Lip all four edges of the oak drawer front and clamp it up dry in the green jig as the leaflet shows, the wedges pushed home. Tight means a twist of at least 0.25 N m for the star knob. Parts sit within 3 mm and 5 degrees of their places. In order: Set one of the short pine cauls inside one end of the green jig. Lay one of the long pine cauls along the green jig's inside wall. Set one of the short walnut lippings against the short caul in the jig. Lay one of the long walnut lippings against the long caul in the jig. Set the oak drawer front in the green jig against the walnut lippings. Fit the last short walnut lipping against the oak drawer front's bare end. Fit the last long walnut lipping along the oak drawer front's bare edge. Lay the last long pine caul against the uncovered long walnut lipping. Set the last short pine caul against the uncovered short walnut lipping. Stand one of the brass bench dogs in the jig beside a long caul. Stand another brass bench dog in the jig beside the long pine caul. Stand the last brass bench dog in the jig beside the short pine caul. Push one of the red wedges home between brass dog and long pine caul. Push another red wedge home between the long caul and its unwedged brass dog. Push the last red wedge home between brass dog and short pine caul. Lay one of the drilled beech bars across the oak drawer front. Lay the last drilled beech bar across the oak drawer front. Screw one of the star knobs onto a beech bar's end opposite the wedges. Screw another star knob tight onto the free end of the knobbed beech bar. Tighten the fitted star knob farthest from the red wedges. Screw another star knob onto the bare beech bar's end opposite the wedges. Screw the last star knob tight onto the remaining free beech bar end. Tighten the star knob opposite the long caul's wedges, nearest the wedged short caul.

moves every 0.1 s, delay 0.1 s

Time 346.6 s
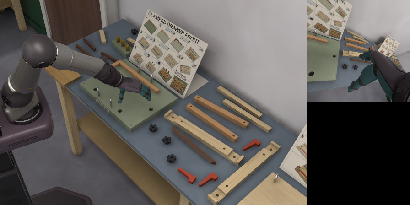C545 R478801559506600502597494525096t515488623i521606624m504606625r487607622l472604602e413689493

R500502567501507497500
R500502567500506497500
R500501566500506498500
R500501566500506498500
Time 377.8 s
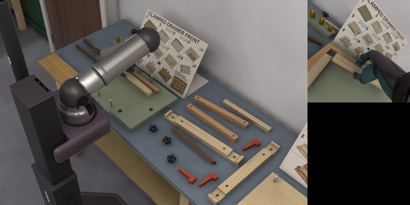C545 R465840640515598512576481563021t516528624i524563625m507564625r490542556l478542551e493739572

R500521497e504518501
R501519498
R500513499
hold
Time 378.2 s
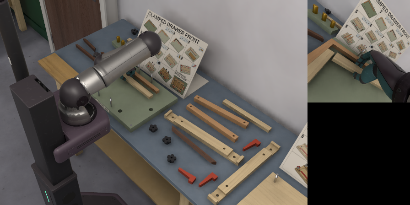C545 R465846639513598512574482565021t516528624i524563625m507564625r490542556l478542551e494743573

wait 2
Rt502513496i499493498m499495498
Rt501504499i500498499m500498499
Rt500499500i500501500m500501500
Rt500497500i500503500m500503500
Rt500496500i500504500m500504500
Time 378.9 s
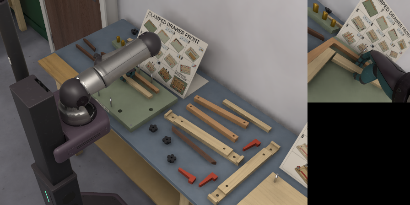C545 R465847639513598512574482565024t515526624i525564625m507565625r490542556l478542551e494745573

hold
Rt500499500i500504500r500499502l500499501
hold
R501499497501500499500l500500501
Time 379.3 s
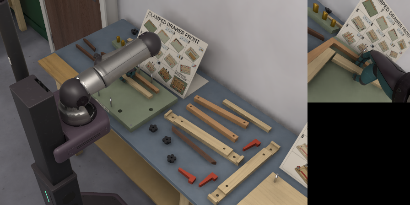C545 R465847639513598512574482565030t515524624i525569625m507569625r490542557l478541552e494745573

R507498490505500494500r500500501l501500501
R513496481509500489500r500500502l500500501
R517496474512500486500i499500500m500501500r500500504l501498505
R517495474513500486500r500500504
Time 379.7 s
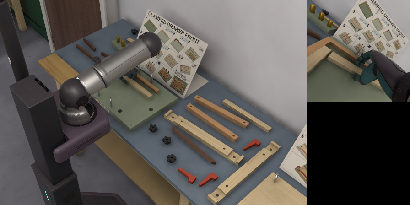C545 R468846636521596518572472563031t515524624i525570625m507569625r490541559l478541553e494745573

R515497485510500490500m500501501r500500504l500500503
R513498498l500500502
R513499507r500500502
R513499510l501499502
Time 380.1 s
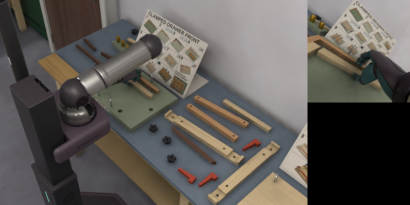C545 R474845632531591528568458560032t515523624i524570625m507570626r490541564l478540558e495747572

R513499510r500499501
R511499509r500499501
R508499506
R503499502
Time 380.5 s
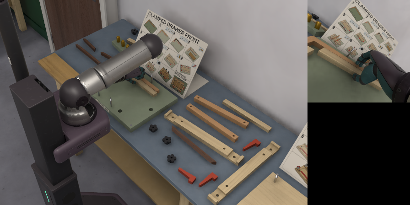C545 R478845636531591528568458560032t515523624i524570625m507570626r490540565l479539559e495746572

R499499498
R496499495t500502500
hold
hold
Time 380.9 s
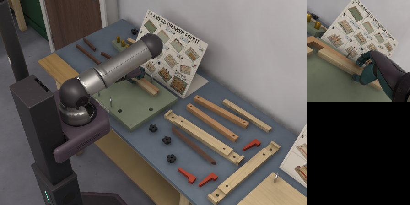C545 R478845636531591528568458560032t515523624i524570625m507570626r490540565l479539559e495746571

Rr500500501
hold
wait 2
R499487498i500499500m500499500
R499476497500501500500t500505499i500497499m500497499r500500499
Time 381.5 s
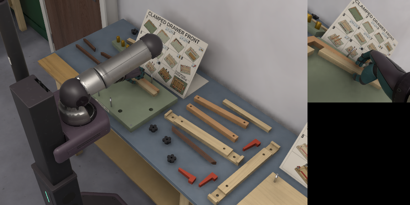C545 R477845636531591528568458560031t515524624i524570625m507570626r490540566l479539559e495746572

R503467494497508503500t499500500i500499500m500499500r500500499
R508469491495516507500t500506499i500497500m500497499l500500499
R512479488492523512500t501511497i499495499m499494498r500500497l500500497e505484485
R515490486492528515500t500502500i500499500m500498500r500500501l500500501e508496486
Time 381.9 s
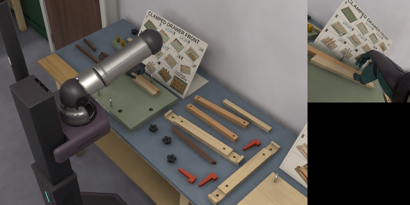C545 R479835634530593521577463553024t515528624i524567625m507567625r490540565l479539559e495738569

R517498485492530517500t500495501i500502500m500502501e510504486
R518502484493531518500t499493502m500504501l500500502e511508486
R519503484495532519500e513510483
R519503483497532519500e514511480
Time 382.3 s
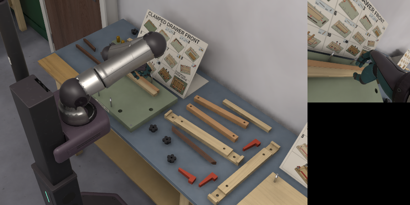C545 R484835628515599504596485524026t515527624i523568625m506567625r490540566l478539560e499738563

R519503482499532519500e515513477
R519503482501531519500
R519503481502531519500
R519503481504531519500e516513466
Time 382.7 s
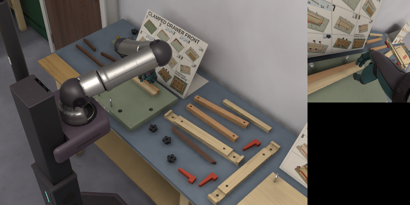C545 R490836622492600502599508486027t515526624i523568625m506568625r490540566l478539560e504742556

R518503480506531518500e516515462
R518504480508531517500e515518460
R518504480509531516500e514518456
R517504480510530515500
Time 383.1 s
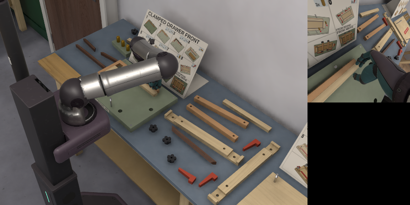C545 R496838616474595516583530453027t515526624i523568625m506568625r490540566l478539560e509746543

R514503482510526512500
R510503486508520509500
R505502492505512505500
R502501496
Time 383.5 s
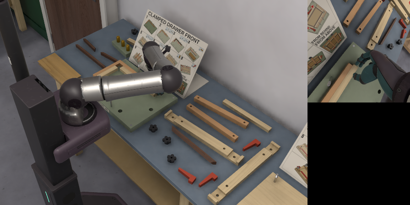C545 R500839612468588534560547435027t515526624i523568625m506568625r490540566l478539560e512751529

hold
hold
R499506499500500500500
R498512499e501510500
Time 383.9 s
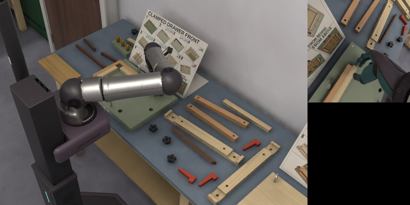C545 R500839611468588536558548434027t515526624i523568625m506568625r490540566l478539560e513752527

R498516499
R498515500
R498511501
R497506502
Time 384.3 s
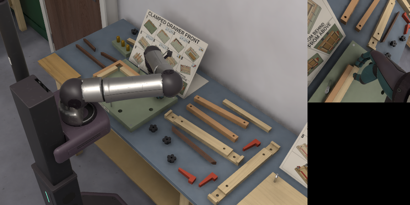C545 R500844611468588536558548434027t515526624i523568625m506568625r490540566l478539560e513755527

R496502502
R496500502
hold
hold
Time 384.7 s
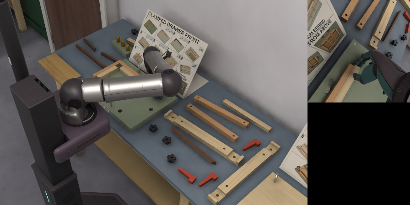C545 R499845612468588536558548434027t515526624i523568625m506568625r490540566l478539560e513756529

hold
R501488498
R499478499500498500500e500491495
R486476511498490498500e497487515
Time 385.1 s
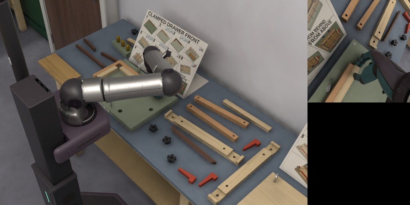C545 R499844612468588536558548434027t515526624i523568625m506568625r490540566l478539560e513755529

R469482526496482496500e493490539
R456491540495475494500e488492559
R451495545495473492500e483496566
R450498546495471492500e478499568
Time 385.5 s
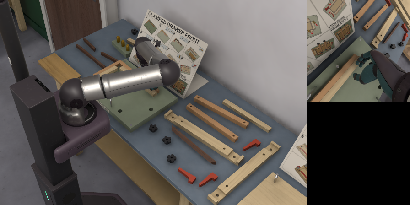C545 R489838621466591525573542446027t515526624i523568625m506568625r490540566l478539560e511751539

R451499547496471491500e473499567
R453499550496471491500e469500564
R456499552498471490500e465500561
R460498555499471490500e462502557
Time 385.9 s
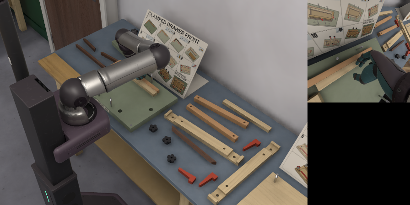C545 R473838638470595508591531473027t515526624i523568625m506568625r490540566l478539560e502751562

R464498556499470490500e460502552
R467499558500470490500e459504547
R470499559501471490500e458505543
R472499560503471490500e459507538
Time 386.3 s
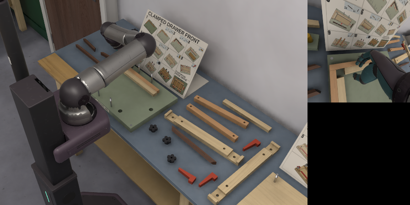C545 R461838657480598498598520507027t515526624i523568625m506568625r490540566l478539560e489751581

R475499561504471490500e459507534
R477498561504471491500e461509529
R480498559505472491500e463511526
R484498551505477493500
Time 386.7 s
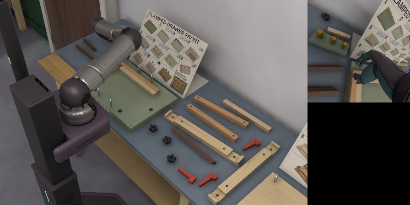C545 R452838679493600496591508541027t515526624i523568625m506568625r490540566l478539560e474753593

R488499539505482494500
R493499523503489497500
hold
hold
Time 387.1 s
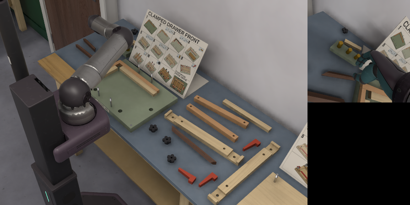C545 R448838692500600499581501559027t515526624i523568625m506568625r490540566l478539560e465756599

R501499499501500500500
hold
B500501500
B498507500
B496519499
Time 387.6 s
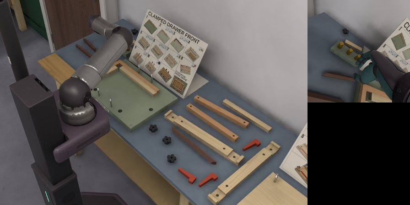C545 R448838692500600499580500559027t515526624i523568625m506568625r490540566l478539560e465756599

B493532499
B490544499
B488551499
B487556499
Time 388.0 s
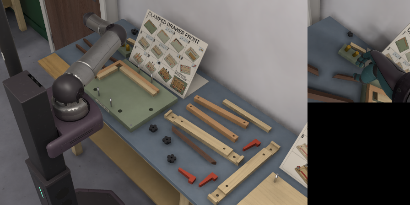C545 R439838699500600500581500559027t515526624i523568625m506568625r490540566l478539560e455756606

B487556499
B488553499
B489546499
B491537499
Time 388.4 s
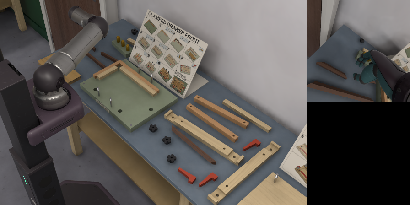C545 R419838714500600499581500559027t515526624i523568625m506568625r490540566l478539560e436756620

B494526499
B498513500
hold
hold
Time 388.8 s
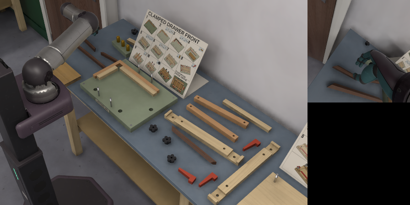C545 R410838721500600499581500559027t515526624i523568625m506568625r490540566l478539560e426756627

hold
hold
hold
R500499499
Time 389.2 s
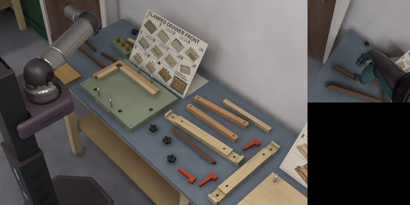C545 R410838721500600500581500559027t515526624i523568625m506568625r490540566l478539560e426756627

hold
hold
hold
R497506500
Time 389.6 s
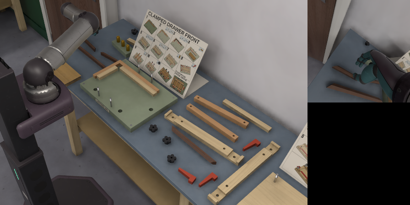C545 R410838721500600500581500559027t515526624i523568625m506568625r490540566l478539560e426756627

R495513501
R494522501
R494524501
R496518500501499500500
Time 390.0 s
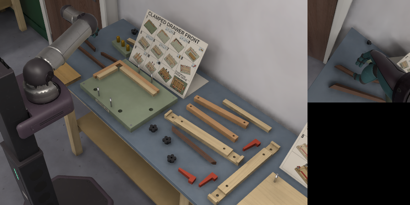C545 R409843722500600499581500559027t515526624i523568625m506568625r490540566l478539560e424759628

R498509499
hold
hold
hold
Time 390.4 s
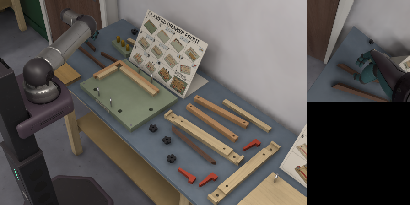C545 R408847722500600500580500559027t515526624i523568625m506568625r490540566l478539560e423761629

R499508499
R498517498500501500500
R498524498e492519503
R498522498e493520503
R499515499e494513502
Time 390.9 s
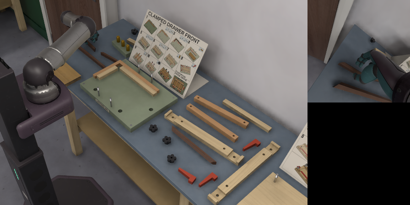C545 R407852722500600500581500559027t515526624i523568625m506568625r490540566l478539560e422764629

Re497506500
hold
R500499498
hold
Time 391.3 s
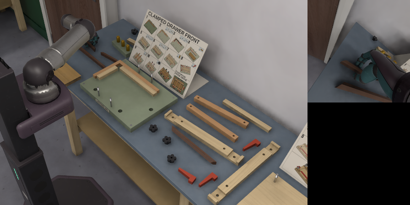C545 R407856722500600500581500559027t515526624i523568625m506568625r490540566l478539560e421767629

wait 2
R500500498t500506500i500497500m500495500
R500501498
Rt500505500i500497500m500495500
R501502499t500505500i500497500m500495500
Rt500505499i500497500m500495500
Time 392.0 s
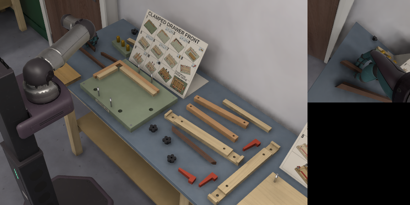C545 R407856722500600500581500559019t515530625i523565625m506563625r490540566l478539560e421767629

Rt500507499i500496500m500495500
Rt500502500m501500500
Ri500496500m500501499
Ri500496501m500502500
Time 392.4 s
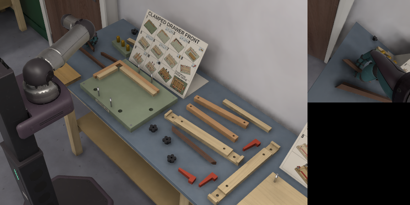C545 R407856722500600500581500559014t515531625i523561625m506559626r490540566l478539560e421767630

R500502498t500501499i500496500
Ri500494500
Ri500493500
Rt501504499i500498499m500499499
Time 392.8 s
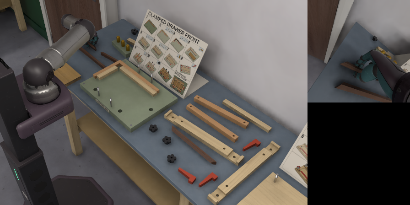C545 R408856722500600500581500559014t515530625i524557626m506561626r490540566l478539560e421767629

Rt501509498i499498498m500497499r500500498l501500498
Rt502513497i499497497m500495498r500500497
Rr500500497l501500497
Rt501509498i499494498r500500497
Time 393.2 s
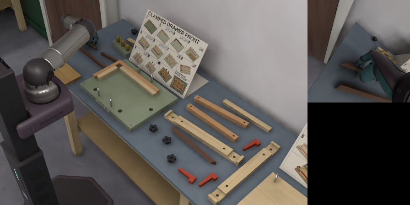C545 R408856722500600500581500559010t515534624i524557625m507560625r490540565l479539558e421767630

Rt501508498r500500497l501500497
Rr500500497
Rr500500497l500500498
Rr500501497l500500498
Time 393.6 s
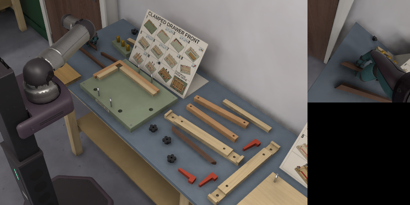C545 R408856722500600500581500559009t515534624i524557625m507560625r490540561l479539555e421767630

hold
Rr500501498l500501498
R499499498
R499489497
R500476495500501500500m499495498r499501499l500501499
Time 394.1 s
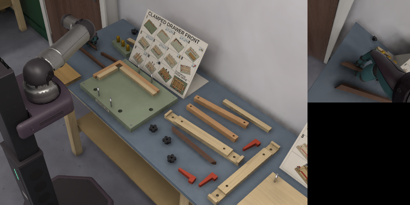C545 R408856722500600500581500559009t515534624i524557625m507560625r490541558l479540552e421767630

R506464487500506500500
R512461475500513500500e520473490
R519470460500521500500m500496499r500501499l500501499e524478488
R524481449500526500500e527483485
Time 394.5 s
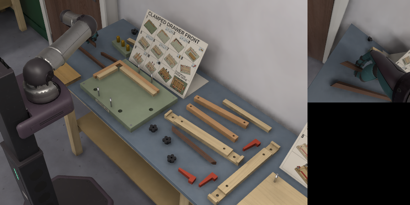C545 R409846718500600500584500554009t515534624i524556625m506559625r490542557l478541551e425760628

R527489443499530500500e527487483
R528492441499531500500e527490482
R528493440499532500500e526490481
R528494440499532500500e526492480
